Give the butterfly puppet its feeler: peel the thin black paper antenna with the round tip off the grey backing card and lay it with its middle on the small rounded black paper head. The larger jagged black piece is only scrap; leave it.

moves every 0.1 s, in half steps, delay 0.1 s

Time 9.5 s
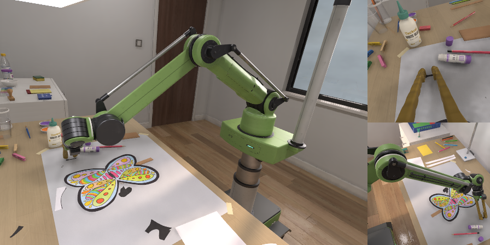C521 R393625445459571558582500558017e523505471

R502500500
R502502499
R502504499
R502504500
R500506502
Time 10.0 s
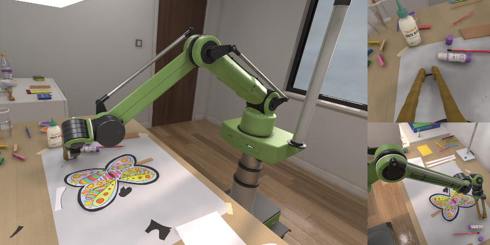C521 R394626445459571558582500558017e523506471

R500506500
hold
hold
R500502502500500500492
R500502502500500500492
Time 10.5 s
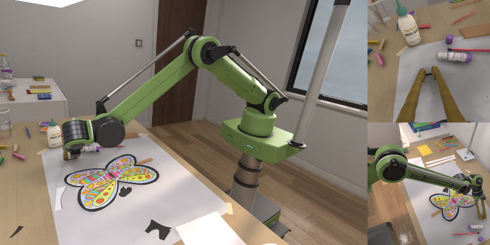C521 R394627445459570558582500558017e523506470

R500502500500500500492
hold
R500502502498500500493
hold
R500502502500500500495
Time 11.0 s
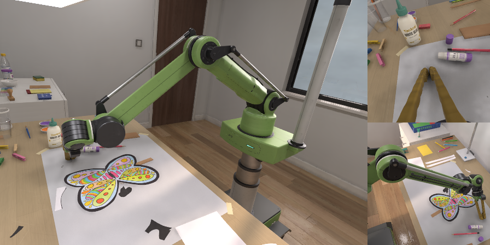C521 R394627445459571558582500558003e523506471

hold
hold
hold
hold
hold
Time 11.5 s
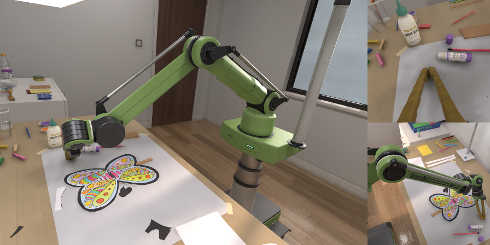C521 R394627445459570558582500558000e523507470

R502500500
R502494500
R502486500
R504472499
R510462494
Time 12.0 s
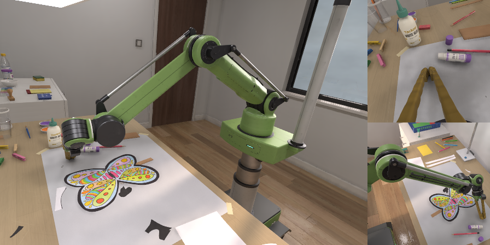C521 R394624445459571558582500558000e524505471

R519458488
R528458484
R531464483
R528476486
R516488493
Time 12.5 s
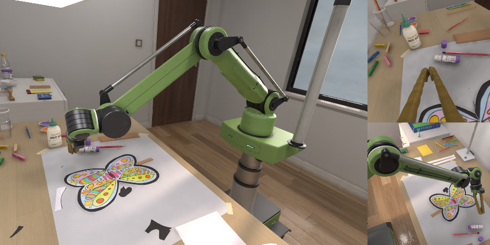C521 R400615441459571558582500558000e529497471

hold
hold
R516496493500492500500
R530494485500482500500
R544492480500474500500
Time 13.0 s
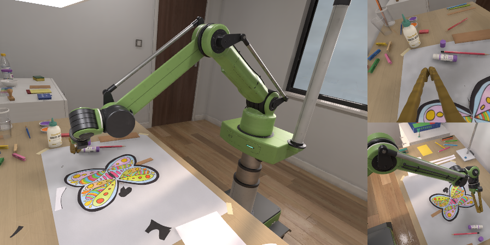C521 R404614439455570555578500563000e532493470

R549496477500470500500
R553494474500466500500
R558494471498464500500
R560496471498464500500
R560496473500464500500
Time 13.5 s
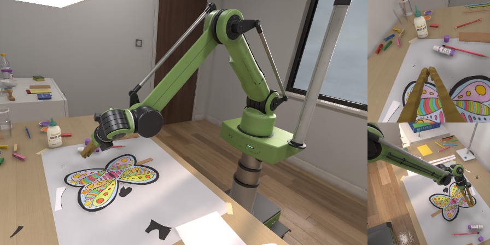C521 R419614432440570538554500584000e543480472

R560496471500462500500
R560498471500462498500
R560498471500464498500
R561500469498464500500
R562500472498462500500
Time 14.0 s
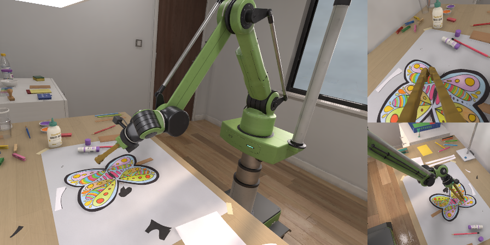C521 R435614423431570516522500598000e553470475

R562502472500462498500
R563504470500462498500
R563504470498462500500
R560504471498462500500
R560506471500464500500
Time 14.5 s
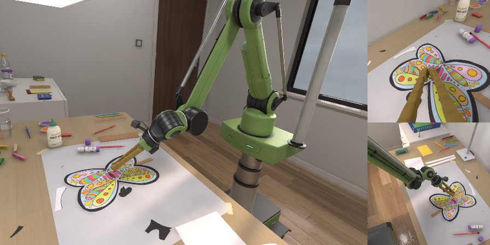C521 R452616415429570491487500599000e560465477

R560508473500464498500
R558508473499464498500
R551508475498468500500
R542508477500474500500
R533508483500480498500
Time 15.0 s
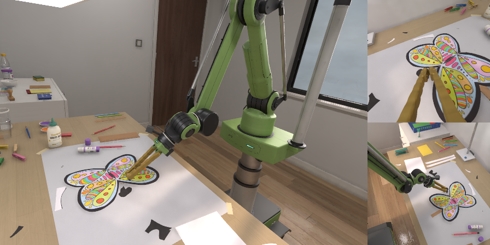C521 R466618408435570471458499591000e562463478

R524506487499484498500
R512502493
hold
hold
hold
hold
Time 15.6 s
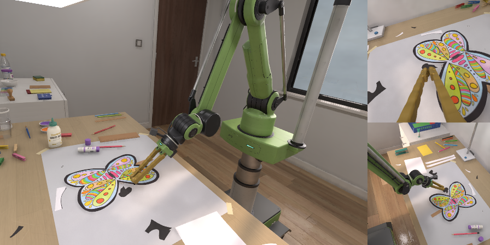C521 R469619406438571466452500588000e562463478

hold
R486498490
R469500482
R464510479
R471520483
R482526490
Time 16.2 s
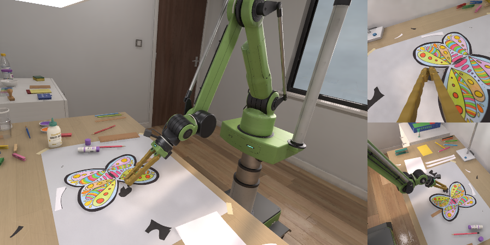C521 R462621402438571466452500588000e558467475

R494526499
R501520502
R501514502
R500506500
R502502500
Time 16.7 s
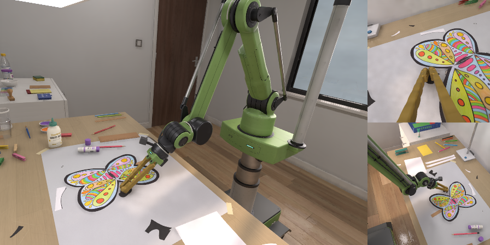C521 R461627402438570466452500588000e555471472

hold
R500502500
hold
R500504500
R500506500
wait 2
R500506500502500500522
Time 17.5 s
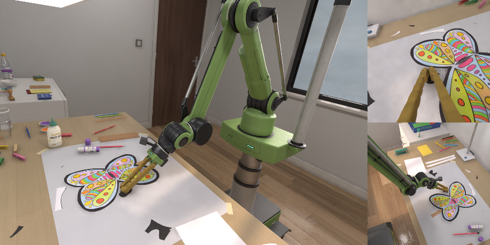C521 R461627402438570465452500588000e555471472

hold
R500506500500500498500
hold
hold
hold
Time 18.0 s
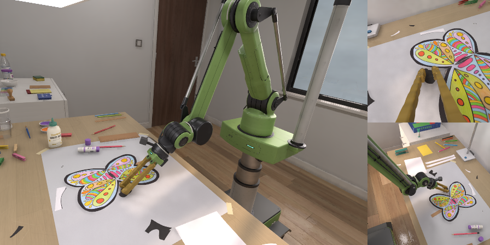C521 R461627402438570466452500588021e555471472

hold
hold
R500500498
R500490498
R503474503
R510454509
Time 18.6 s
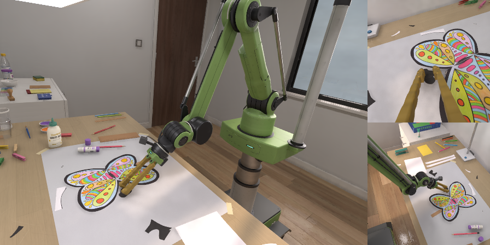C521 R461625402438571466452500588023e557469474

R521440517
R533430526
R543426535
R552426543
R555434546
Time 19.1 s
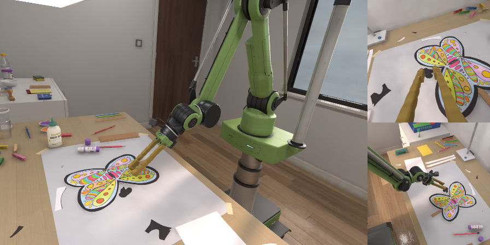C521 R470607409438571466452500588023e571455487

R555442544
R549452538
R540462532
R528476521
R512490509
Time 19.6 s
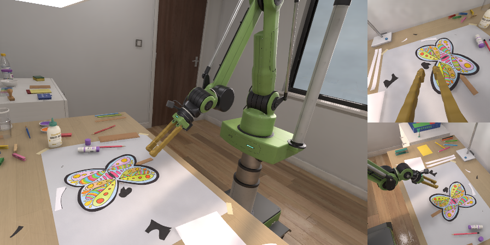C521 R482596419438571466452500588023e585446499

hold
R500498500
hold
hold
hold
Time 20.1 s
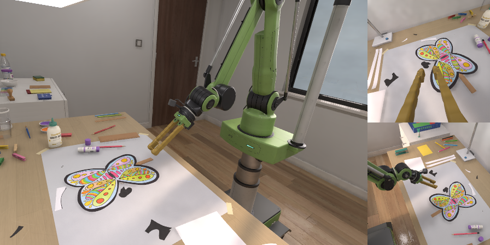C521 R482596419438571466452500588023e585446499

hold
hold
hold
hold
hold
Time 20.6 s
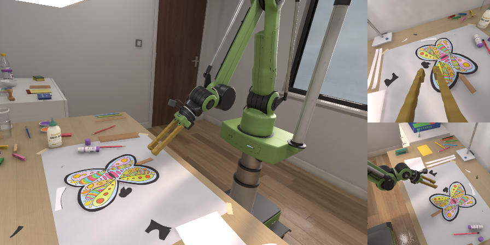C521 R482596419438571466452500588023e585446499

done
